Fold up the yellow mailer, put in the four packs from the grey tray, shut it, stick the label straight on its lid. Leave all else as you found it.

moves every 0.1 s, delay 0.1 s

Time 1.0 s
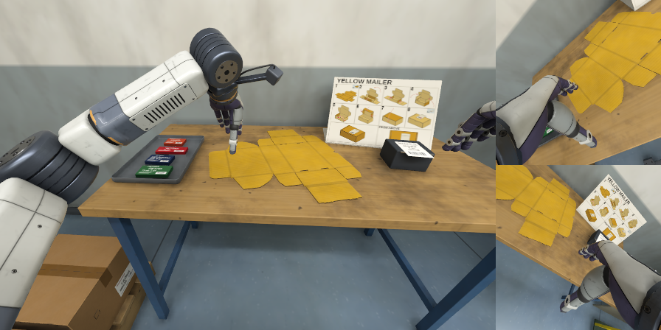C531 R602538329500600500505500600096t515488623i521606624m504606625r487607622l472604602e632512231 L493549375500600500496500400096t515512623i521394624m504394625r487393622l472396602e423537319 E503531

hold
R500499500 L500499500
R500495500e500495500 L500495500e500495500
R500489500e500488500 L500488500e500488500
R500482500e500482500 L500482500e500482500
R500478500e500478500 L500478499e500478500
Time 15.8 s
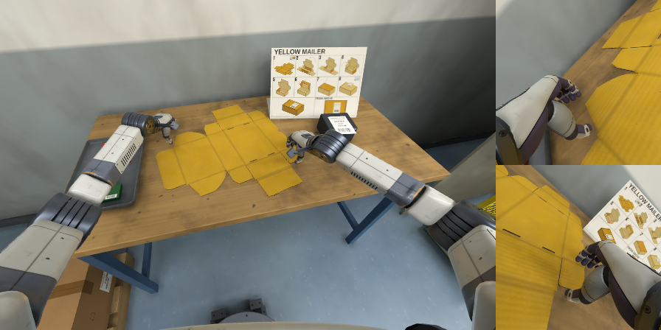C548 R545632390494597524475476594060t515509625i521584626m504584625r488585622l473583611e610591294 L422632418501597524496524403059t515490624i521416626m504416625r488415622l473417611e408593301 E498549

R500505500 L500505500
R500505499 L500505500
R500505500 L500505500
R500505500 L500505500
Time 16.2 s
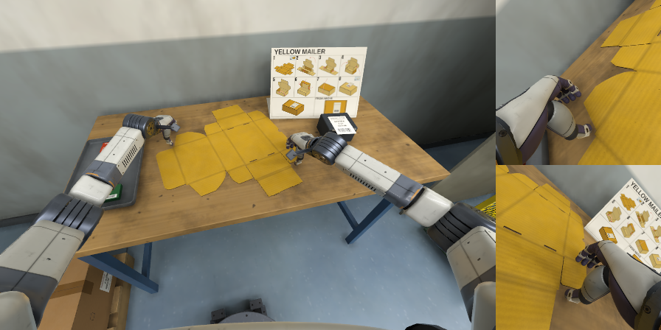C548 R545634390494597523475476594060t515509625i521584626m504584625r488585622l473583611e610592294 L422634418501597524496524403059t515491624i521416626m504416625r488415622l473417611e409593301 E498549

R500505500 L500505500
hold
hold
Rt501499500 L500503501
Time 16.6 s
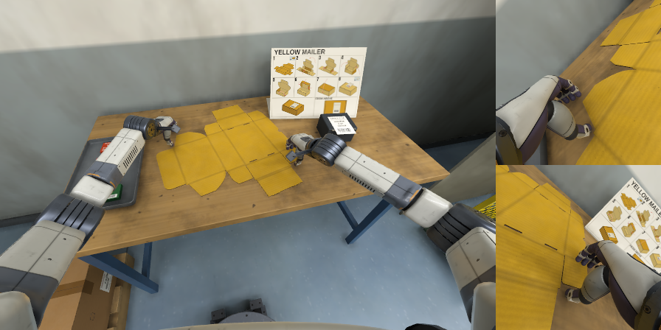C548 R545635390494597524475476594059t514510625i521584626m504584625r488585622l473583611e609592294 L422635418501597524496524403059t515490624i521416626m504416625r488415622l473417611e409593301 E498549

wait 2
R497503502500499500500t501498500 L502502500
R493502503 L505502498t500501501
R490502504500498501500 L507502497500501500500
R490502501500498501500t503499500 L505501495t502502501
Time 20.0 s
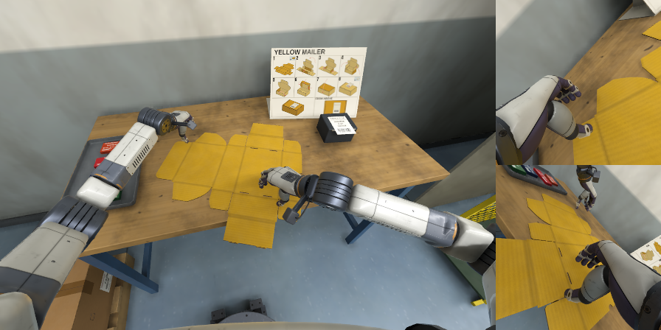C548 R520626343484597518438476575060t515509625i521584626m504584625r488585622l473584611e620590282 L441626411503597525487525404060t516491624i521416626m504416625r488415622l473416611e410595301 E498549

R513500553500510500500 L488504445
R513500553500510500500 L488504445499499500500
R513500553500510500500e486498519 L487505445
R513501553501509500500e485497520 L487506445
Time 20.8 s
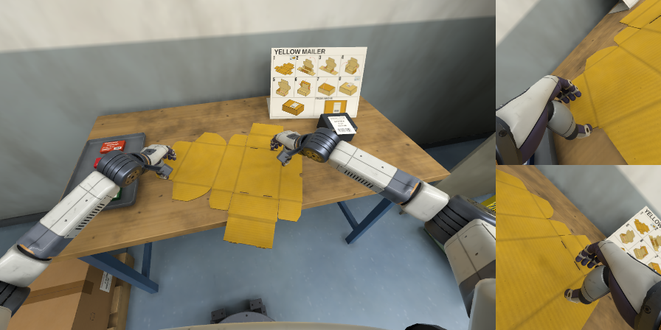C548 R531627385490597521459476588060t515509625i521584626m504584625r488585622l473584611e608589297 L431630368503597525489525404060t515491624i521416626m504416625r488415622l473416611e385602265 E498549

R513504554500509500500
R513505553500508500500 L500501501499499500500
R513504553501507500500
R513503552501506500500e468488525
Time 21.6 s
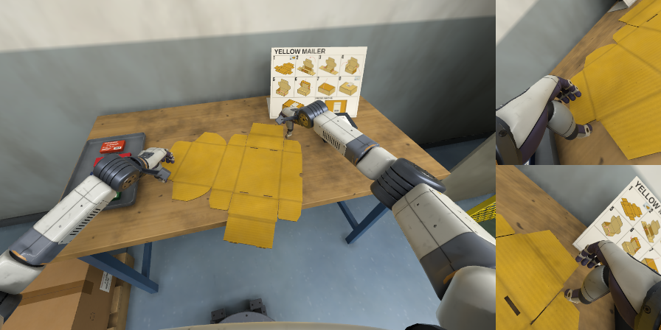C548 R541629426494597523477477594060t515509625i521584626m504584625r488585622l473584611e584582315 L431630367502597524490524404060t515491624i521416626m504416625r488415622l473416611e383601262 E498549

hold
hold
hold
R503508505500501500500 L505508501500501500500
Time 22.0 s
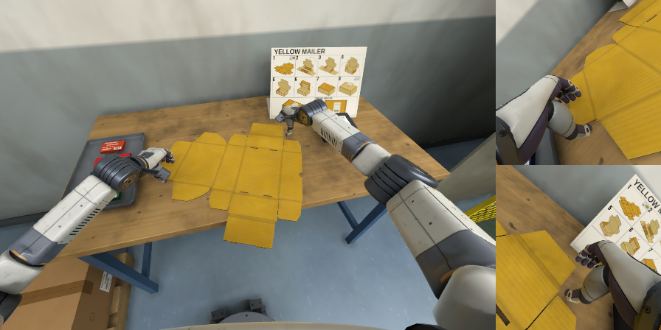C548 R541629427494597523478476594060t515509625i521584626m504584625r488585622l473584611e580581317 L431629367503597524489524404060t515491624i521416626m504416625r488415622l473416611e383601262 E498549

R506514509 L510514501500502500500
R505516507500501500500 L510516500500502500500e504504500
R502512503 L504512501
R497507498 L502507502
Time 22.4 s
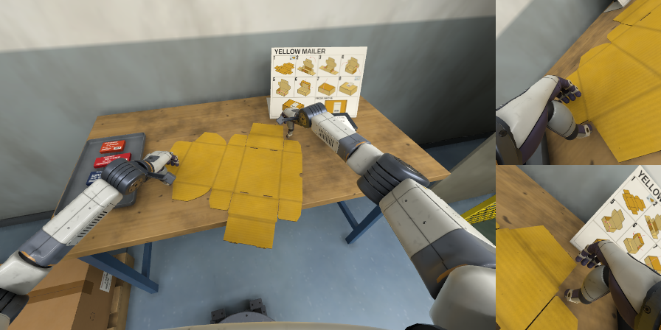C548 R543634430495597523479476595060t515509625i521584626m504584625r488585622l473584611e577582318 L434634367503597524487524404060t515491624i521416626m504416625r488415622l473416611e385603262 E498549

R495502496 L504503504500501500500
R493502496500499500500 L506502506
R495502495 L505502508500501500500
R504502483 L500502514
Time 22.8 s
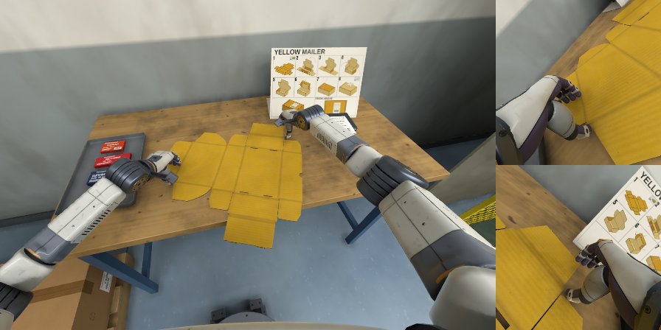C548 R541635429494597524478476594059t514510625i521584626m504584625r488585622l473584611e577583318 L435635369503597524487524404060t514492624i521416626m504416625r488415622l473416611e386603264 E498549

R514502469500501500500 L494502521501498499500
R521502460500502500500 L492502526t501498501
R520502458t501497499 L494502527500498500500t500497500
R517502458t501496499 L496502526
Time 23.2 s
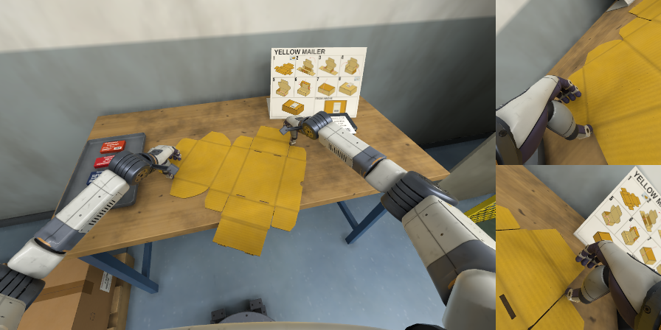C548 R546635417495597524479475595058t515511625i521584626m504584625r488585622l473584611e590587311 L433635377503597524488524404061t516492625i521416626m504416625r488415622l473416611e388604269 E498549

R514502458499501500500e538505471 L497502526501499500500t500497500
R512501457 L499502525501499500500
R510501457t500497500 L501502525
R508501458t500497500 L504502525l500502500
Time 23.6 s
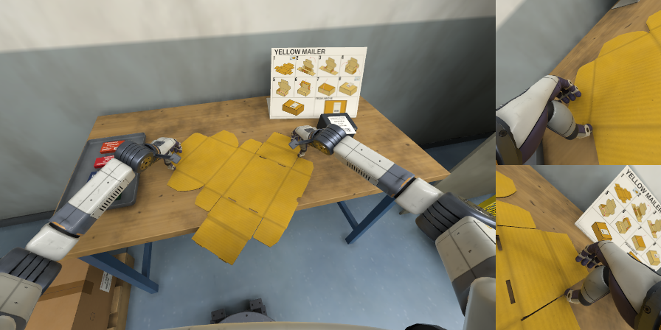C548 R552635400495597524480476595060t516509624i521584626m504584625r488585622l473584611e605590299 L433635386503597524489524404060t516491624i521416626m504416625r488415622l473416611e392603276 E498549

R506501459500499500500 L505502525t499498500l499497499
R503501459 L506502525
R501501459499498500500t500498501 L508502524501501500500
R499502460499497501500 L509502523
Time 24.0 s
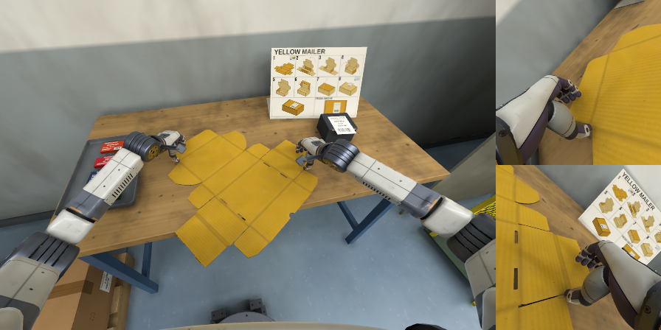C548 R554635383495597524480475595061t516508624i521584626m504584625r488585622l473584611e615591288 L435635396503597524489524403059t515490624i521416626m504416625r488415622l473417611e398603284 E498549

R498501462499497500500t499499501e519493478 L510502521501501500500
R496502463500497500500e516493480 L512502520500501500500
R495502464500496500500 L513502519500502500500t501499500
R493502464499495500500 L513502518
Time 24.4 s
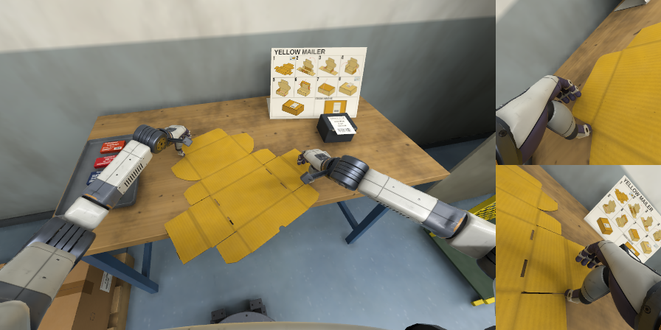C548 R553635368494597524476475594060t514509625i521584626m504584625r488585622l473584611e623589279 L439635404503597524488524404059t514490624i521416626m504416625r488415622l473417611e404601291 E498549

R492501466499495500500t501498500 L513501516501501500500t502499500
R491502468499495500500t502498500 L514501514501501500500
R490502469500494501500 L514501512501502500500
R490501470500494501500 L514501510501502500500t503500500
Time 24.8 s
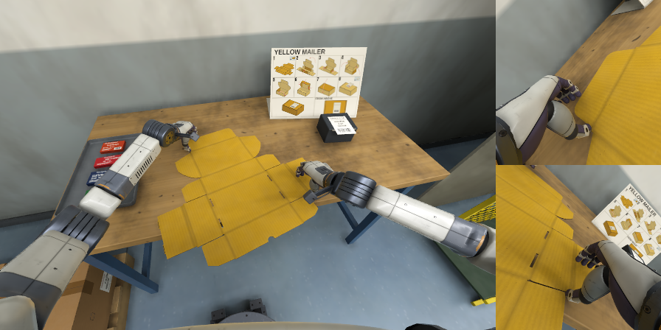C548 R550635355493597523469476592060t514510625i521584626m504584625r488585622l473584611e627587272 L444635410504597524485524404058t514490624i521416626m504416625r488415622l473417611e410599297 E498549

R490501471500494500500 L513501508
R490502473500494500500t503497500 L514501506500502500500t503501500
R490501474500494500500t502498499 L513501504
R491501475499494500500 L512501501500502500500
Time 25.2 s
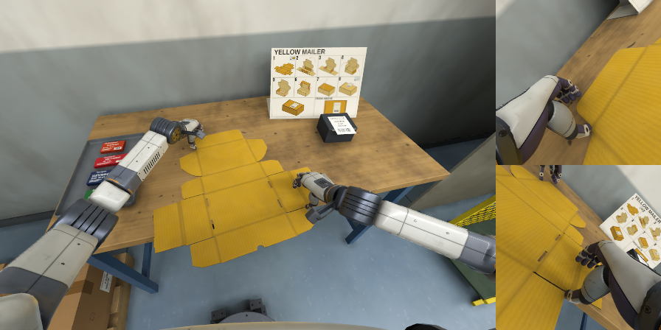C548 R546635343491597523462476589062t514508625i521584626m504584625r488585622l473584611e630586267 L449635413504597524482524405058t515489624i521416626m504416625r488415622l473417611e414598300 E498549

R493500478500494500500t502500499 L510501499
R496500486t502501500 L506501499t502502501
R498497495t501508501i500495500m500494500r500494500l499501499 L502498498t502508500i500495500m500495500r500495500l500493498
R496483503500500501500t499514501i500489500m500488500r500488500l499495499 L499480493t502519500i500486500m500486500r500486500l500487496
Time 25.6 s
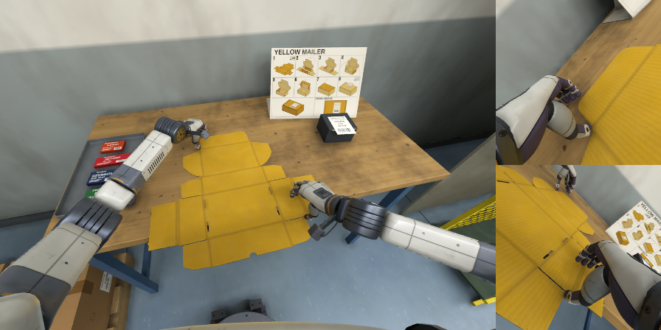C548 R543635336489597522456476587062t516507624i521584626m504584625r488585622l473584611e632584264 L453635413505597524481524405058t515490625i521416626m504416625r488415622l473417611e416598301 E498549

R491468507502501501500i500489500m500488500r500488500 L496462485500500499500t502521499
R481465512504501502500t499511500i500488500m500488500r500488500e492504519 L493459470499499497500t500512499
R472473517506502503500t500510500i500487500m500488500r500487500l500494499 L490471455496499495500t498500500l499494497e465503476
R465485523507502503500t500510500i500487500m500487500r500487500l500491499 L488483446494499493500e462505469
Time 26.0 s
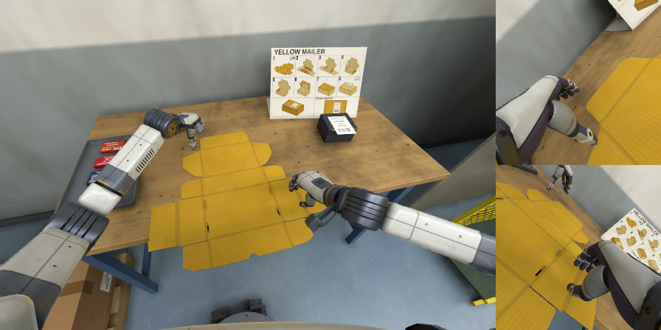C548 R538624339487596525458472586034t515521625i521571626m504570626r488571622l472579610e630584267 L451623404507597523483524404092t517509624i521402626m504402625r488402622l473405607e410598298 E498549

R465493524507503503500t500511500i500493500m500494500r500494500l500490500 L487489445493498492500t498496500
R476498516i500494500m500494500r500495500l500489500 L487493443493498492500
R490499507l500490500 L488492442493498492500
Rt500502499i500497499m500498499 L488492442494499493500
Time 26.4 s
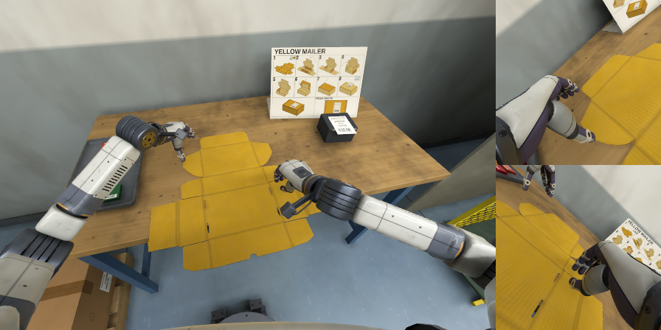C548 R527621347485593532461464585012t515533625i521560626m504560626r488561622l472566610e621594276 L447618382516597516487518402087t515504624i521402626m504402625r488401622l473404607e396600284 E498549

Rt501509497i500494498m500497499 L488492442493498493500
Rt500502500i500499500m500500499 L487493443493498492500
L487493444493498492500
Rm500501500 L487493442493499492500
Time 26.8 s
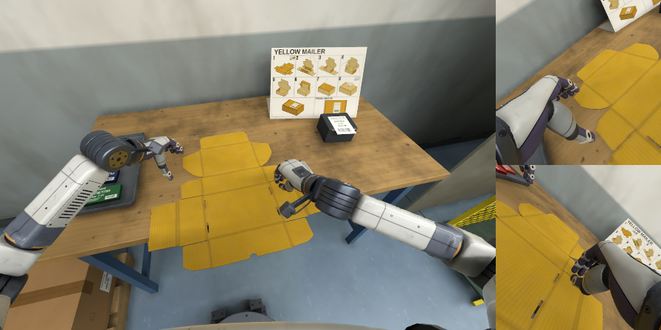C548 R527621347485593533461464585004t516538624i521556625m504557625r488559622l472561609e620595277 L442615359525596509491511401087t515504624i521402626m504402625r488401622l473404607e384599269 E498549

Ri500501500 L489493446494499493500
L493495465496499495500
L497498485
hold
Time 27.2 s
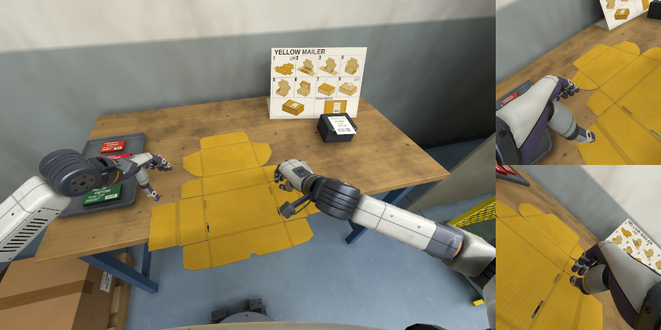C548 R527621347485593533461464585007t515536625i521558626m504558625r488559622l472561609e620595277 L439612342533595503494506400087t515505624i521402626m504402625r488401622l473404607e373592252 E498549

hold
hold
R498500501 L498500500 B499499499
R496500504500499500500 L496500502 B497499497
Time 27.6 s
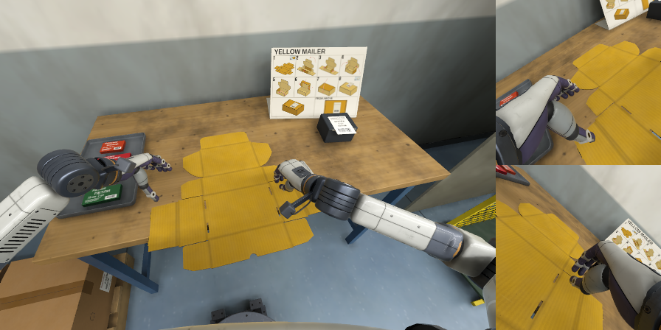C548 R527621347485593533461464585007t515536625i521558626m504558625r488559622l472561609e620595277 L439613341533594503494505400087t515505624i521402626m504402625r488401622l473404607e373591251 E498549

R493500507500498500500 L492500504500499500500 B494499494
R488500510 L488500504500497500500 B491499490
R485499513501497500500 L485500504 B489498487
R483499515500497500500 L484500505500497500500 B487497485
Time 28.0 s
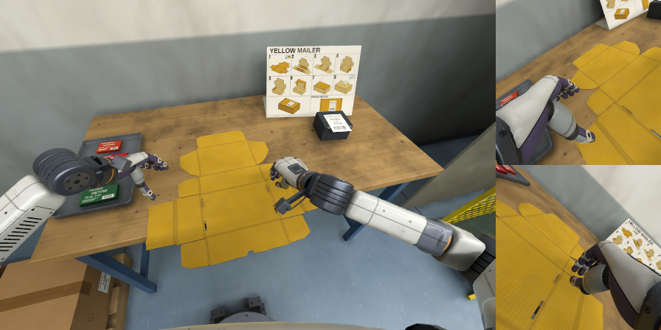C548 R523621350485593532460464584007t515536625i521558626m504558625r488559622l472561609e617596281 L435613343533594503496505400087t515505624i521402626m504402625r488401622l473404607e372590250 E498549

R482500517500496500500 L483500506500496500500 B486496484
R480500517500497500500 L481500506500496500500 B485496483
R480500516500497500500 L481499506500496500500 B485497483
R480500514500497500500 L482500505500497500500 B486497484
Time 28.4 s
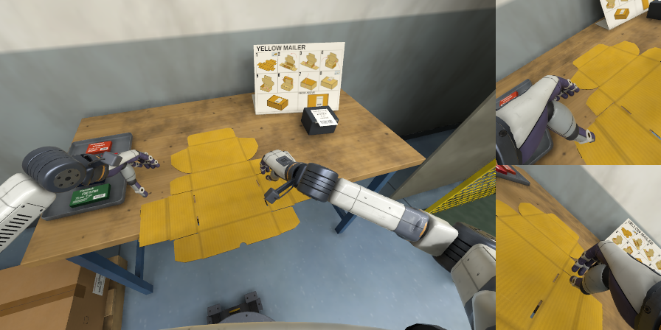C548 R516621356483593532456464582007t515536625i521558626m504558625r488559622l472561609e610598288 L428612345533594505500505400087t515505624i521402626m504402625r488401622l473404607e370588249 E498549

R482500513500497500500 L483500504500497500500 B488497486
R486500511501497500500 L487500503500498500500 B491497489
R490500508 L491500503e496493497 B494498492
R494500504 L495501502500499500500 B497499496
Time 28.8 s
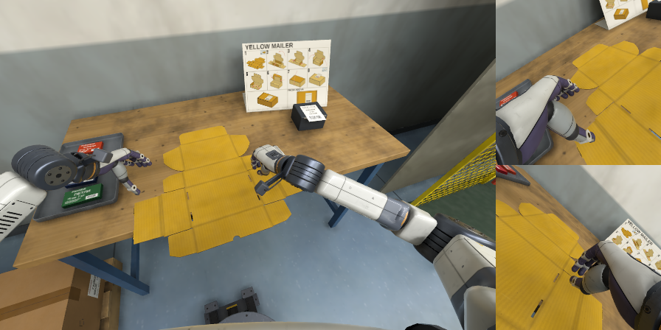C548 R509621361482593531452464580007t515536625i521558626m504558625r488559622l472561609e604599292 L422612347533594506504505400087t515505624i521402626m504402625r488401622l473404607e369585247 E498549

hold
hold
hold
hold
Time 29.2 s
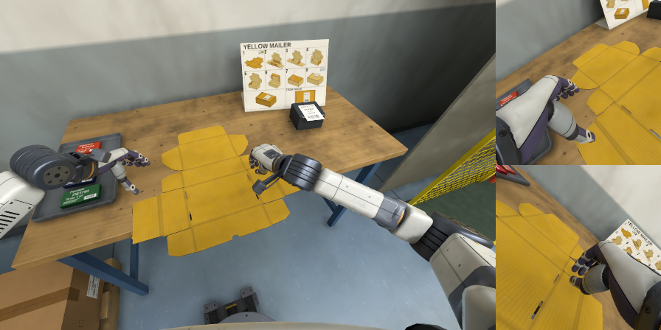C548 R508621362482593531452464580007t515536625i521558626m504558625r488559622l472561609e604599293 L421613347533594506505505400087t515505624i521402626m504402625r488401622l473404607e369584247 E498549

hold
hold
R485502484502501501500 L498500503496498494500
R470505468505501503500 L495501505492497487500
R460506457506501504500 L493501506490496483500
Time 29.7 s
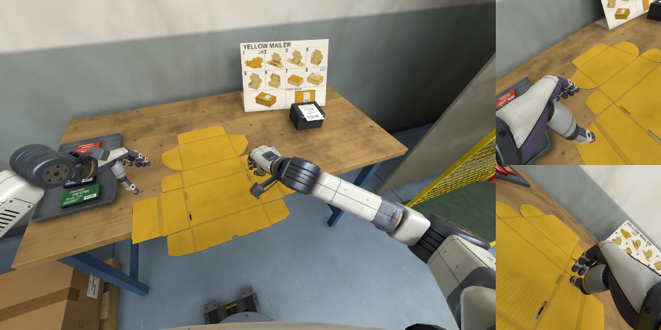C548 R505622358481593533453462580007t515536625i521558626m504558625r488559622l472561609e602600292 L421613347537593503506501400087t515505624i521402626m504402625r488401622l473404607e368584247 E498549

R460505458507502504500 L493502506489496483500
R461506458507502504500 L495502506489495483500
R461508458506502504500e467530479 L495502506489495483500
R463513460505502503500e469526478 L494503506490496483500
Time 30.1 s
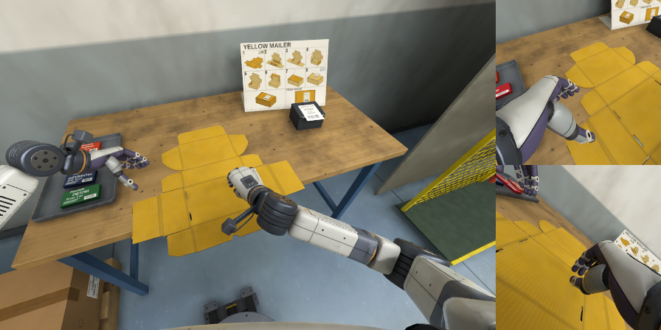C548 R489624342477588542457452577007t515536625i521558626m504558625r488559622l472561609e591614285 L420613349558581493511484402087t515505624i521402626m504402625r488401622l473404607e370587250 E498549

R466520464504501503500 L494503506490496483500
R476527475 L495504506490496483500
R487528486502500501500 L496505505489495483500
R496521495506500502500 L496505505489495484500
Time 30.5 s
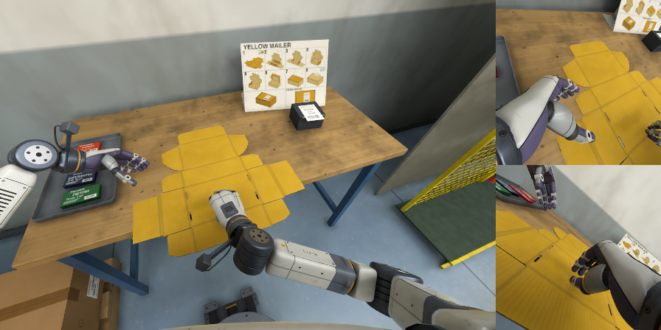C548 R478632330475585546460447575007t515536625i521558626m504558625r488559622l472561609e581623276 L418614351576564487510468406087t515505624i521402626m504402625r488401622l473404607e373590253 E498549

R500513497510500504500 L496506505489496484500
R502508497513500505500e509504483 L496506504490496483500
R502508496514500505500 L496508504490496483500
R502508497514500505500t500497501 L496508503490495483500
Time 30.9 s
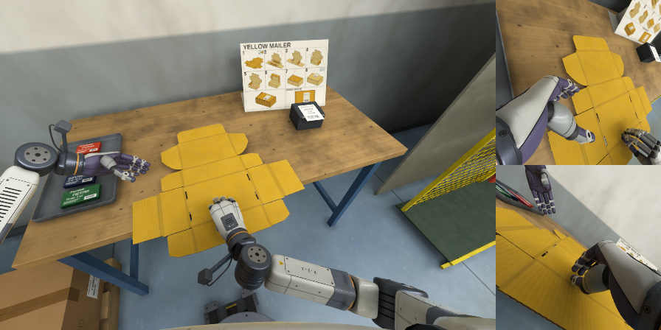C548 R477636329471576558463435567004t515538624i521558626m504558625r488559622l472561609e582625269 L417615353589542484507453412087t515505624i521402626m504402625r488401622l473404607e376594257 E498549

R502508498514500505500t500496501 L497508503489495483500
R501508499514500505500 L498509502489496483500
R501508499514500505500t500495501 L498509502489496484500
R501509499514500505500t499495501 L498511502490496484500
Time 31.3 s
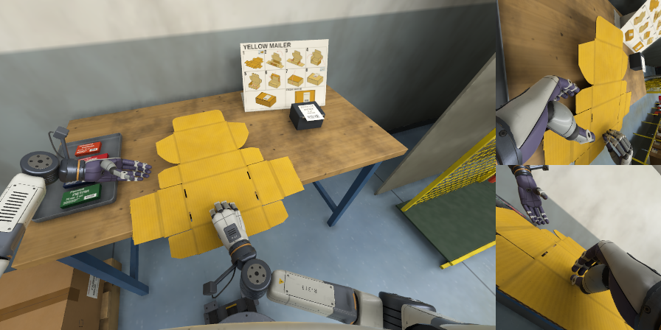C548 R477638328466562571468421553005t515538624i521558626m504558625r488559622l472561609e583627262 L416617354597518485499440420087t515505624i521402626m504402625r488401622l473404607e380598259 E498549

R501508499513500505500t499494501 L498513501490496485500
R500506500508500503500 L499510501494497489500
Rt499494501
hold
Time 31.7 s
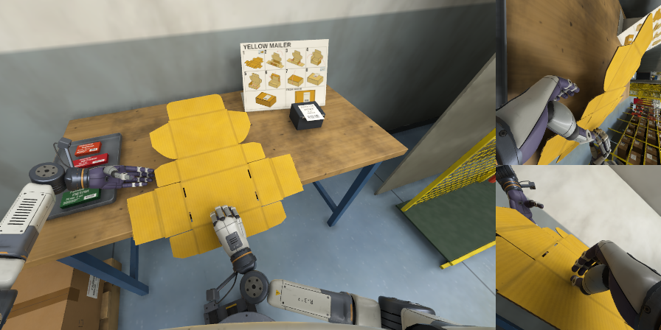C548 R477640328463549579472413541006t515537624i521558626m504558625r488559622l472561609e583627260 L416620354599499489491432427087t515505624i521402626m504402625r488401622l473404607e383602260 E498549

R501500501t500495501
hold
L511500504
L530500511
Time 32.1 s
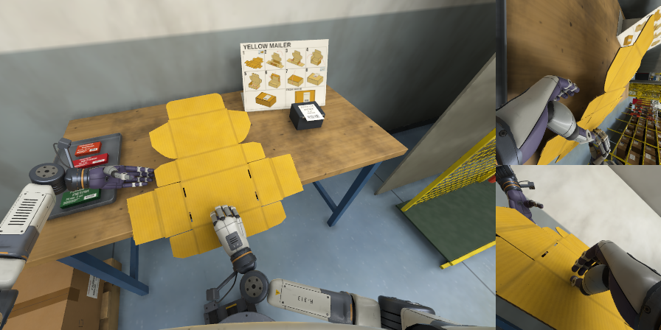C548 R477640328463549579472413541007t515536624i521558626m504558625r488559622l472561609e583627260 L416620355599499489491433427087t515505624i521402626m504402625r488401622l473404607e383603260 E498549

L545500517
Rt500495502 L550500519
R501500501497500499500 L546501518
R500497502490501496500e501500500 L540500514
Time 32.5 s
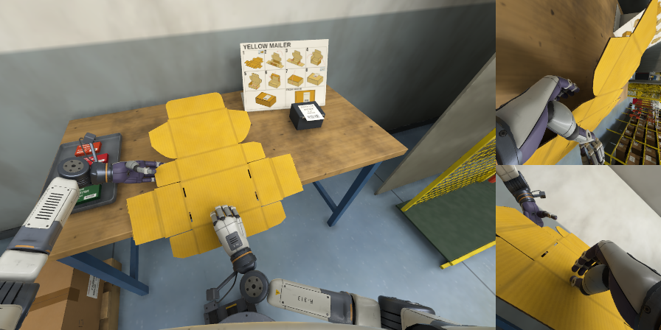C548 R477640328463549579472413541007t515536624i521558626m504558625r488559622l472561609e583627260 L433620361599499489491433427087t515505624i521402626m504402625r488401622l473404607e388606264 E498549

R499490504487501495500 L528499510
R498482506488500496500
R495478515494500499500 L503500502
R489478529500501503500t499500500
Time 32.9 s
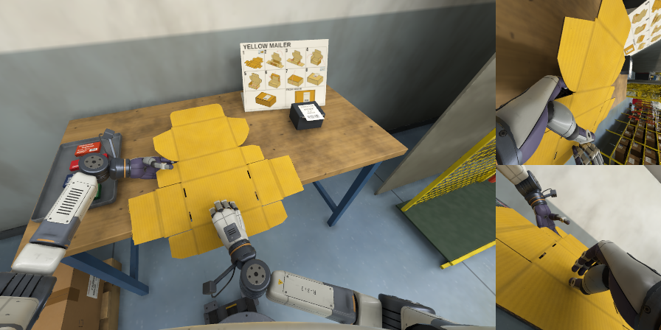C548 R477636329466563570468422554011t515532626i521558626m504558625r488559622l472561609e583627261 L442620364599499489491433427087t515505624i521402626m504402625r488401622l473404607e392608268 E498549

R485480540504502505500t500503499
R484481545506503506500t500504499
R487489537505503505500e479498519
R492504521t500502499e487499511 Li500499499
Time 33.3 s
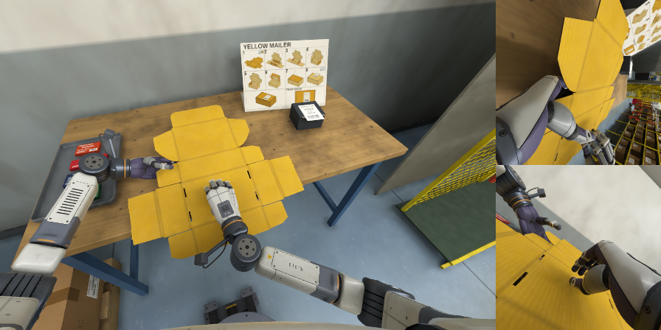C548 R472628345465557575475418551009t515534625i521558626m504558625r488559622l472561609e575627268 L442620364599499489491432427087t515505624i521402626m504402625r488401622l473404607e393608268 E498549

R497517507501500501500
R500521501
R500519500
R500520500
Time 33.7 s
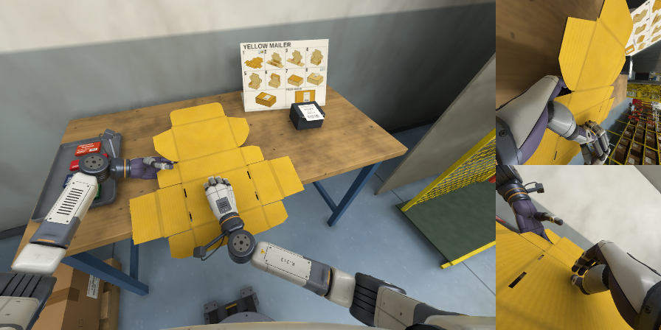C548 R470633348464555576477416549003t515540623i521558626m504558625r488559622l472561609e572627271 L442620364599499489491432427088t515504624i521401625m504402625r488401622l473404607e392608268 E498549

R500518500500500500500t500493503 L501499497503502502500i500502501
Rt500488504 L502497491509505504500i501503501
Rt500483506 L504496487515507506500
Rt500479506 L505496484517508506500i501506502
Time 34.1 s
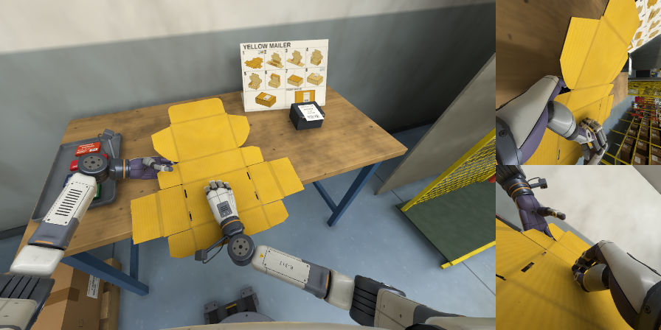C548 R470636348464554576477416549000t515549620i521559626m504558625r488559622l472561609e571628270 L443620362599504485491438422090t515504624i521397624m504402625r488401622l473404607e392608267 E498549

Rt500476506 L506497483517508506500i500508502
Rt501474506 L506498484517508506500i500509502
Rt501473506 L506502487517508506500i499510502
Rt501473506 L505505490518507505500i500510502
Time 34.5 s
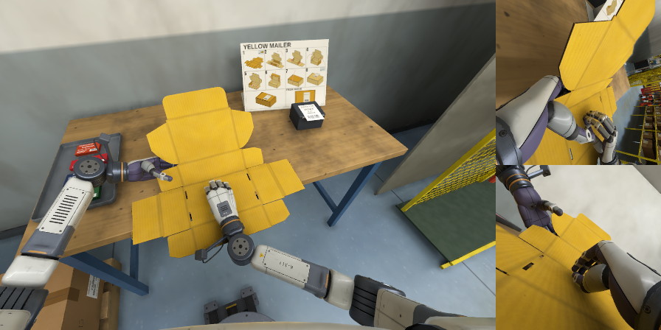C548 R470636348464554576477416549000t515544622i521558626m504558625r488559622l472561609e571628270 L444619356596517478487456411090t515504624i521398624m504401625r488401622l473404607e391609262 E498549

Rt501473505 L505508491518506505500i500510502
Rt501474504 L505508491519506505500
Rt501474504 L505509491519507505500
Rt500473503 L505510491518507505500
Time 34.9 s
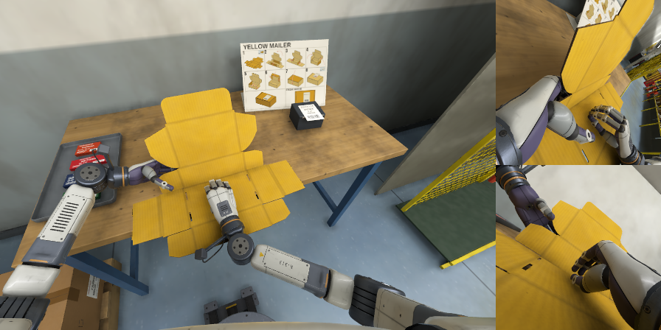C548 R470636348464554576477416549003t516540624i521558626m504558625r488559622l472561609e571628270 L445622353593530477483479404087t515504624i521402625m504402625r488401622l473404607e392612259 E498549

Rt500473503 L504509493514505504500i500507502
Rt500472503
Rt500472503 L502504497
Rt500471503 Li500507501
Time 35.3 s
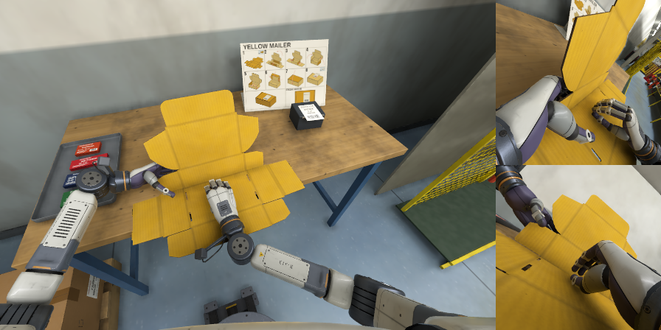C548 R470636349464553576477415548004t516539624i521558626m504558625r488559622l472561609e571628270 L446625351590537478479493402087t515504624i521402626m504402625r488401622l473404607e394614256 E498549

hold
Rt500470503 Li500506501
Rt499470503 L502502499501502501500
L503504499507503502500
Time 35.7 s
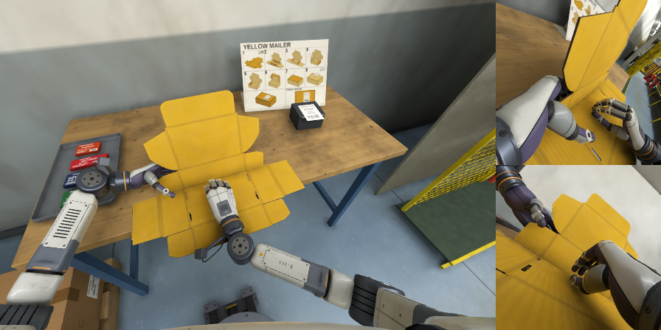C548 R470635349464553576478415548005t516538624i521558626m504558625r488559622l472561609e571627270 L446625351590537478479493402087t515504624i522402626m504402625r488401622l473404607e394614256 E498549

Rt499469503 L504506500514504503500i499506501
L506507499517504504500
L506507499518504505500i500505500
L507508499518504505500
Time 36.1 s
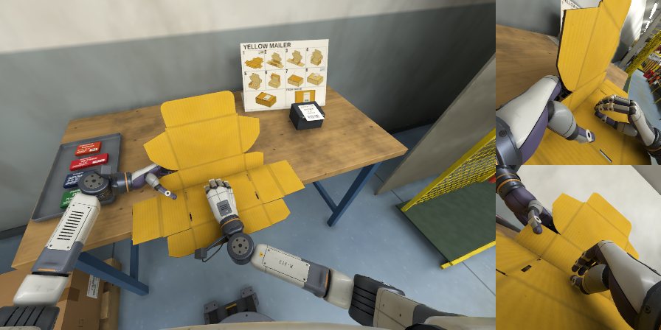C548 R470635349464553576478415548005t515538624i521558626m504558625r488559622l472561609e571627270 L447627351588545482475510404087t515504624i520403626m504402625r488401622l473404607e397616256 E498549

L507508500518504505500i501503500
L507507500518504505500
L506508499518504505500i501502501
L505511498515504504500
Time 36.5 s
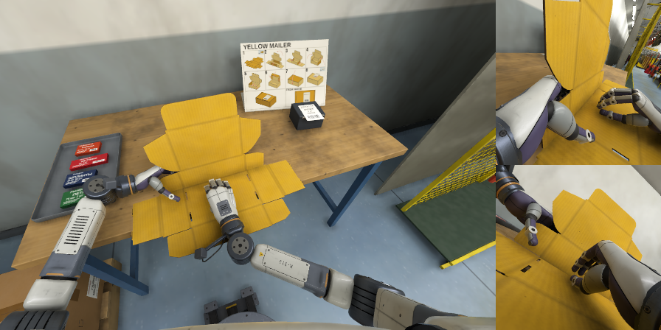C548 R470635349464553576478415548006t515537624i521558626m504558625r488559622l472561609e571627270 L448629352584554491470532410086t515504624i520404625m504402625r488401622l473404607e400619254 E498549

L504514498512503503500i502502501
L503516497509502503500i502503501
R501508499 L503517497507501504500
R501497498 L504516497504501503500i501504501
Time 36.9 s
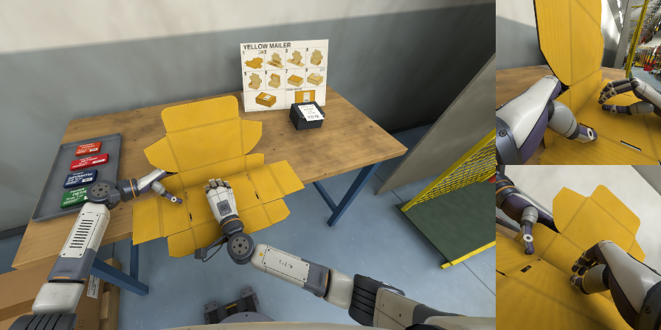C548 R470635349464553576478415548006t515537624i521558626m504558625r488559622l472561609e571628270 L449632352581558498466544417086t521502625i521400625m504402625r488401622l473404606e404621253 E498549

R502488494498497499500t500464501i500507500m500507501r500507500l500507500 Lt490504500
R505487479498491498500t501457497i500518500m500518501r500518500l500518500 Lt487506499i500506501
R509491464498485498500t502467496m500517500e537492497 Lt485508499
R511494455497482497500t502476496r500510499e544488496 L506512497502500500500t483509498
